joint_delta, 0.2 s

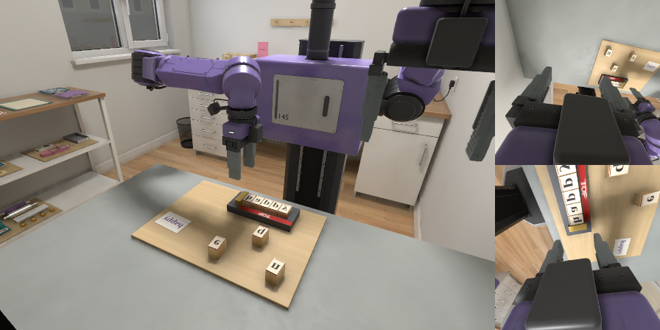R joints 103 37 89 122 -43 -110 30, 375 -68 123, 0 0 -100, 100 0 0, 60. L joints 153 13 18 67 16 -109 46, 554 252 328, 0 0 -100, 0 -100 0, 94. Torso joints 653. Camera 889 216 436, -79 -41 -46, -47 88 1

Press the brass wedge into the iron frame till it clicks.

R519498502493525492500500 L500500500499500500500500
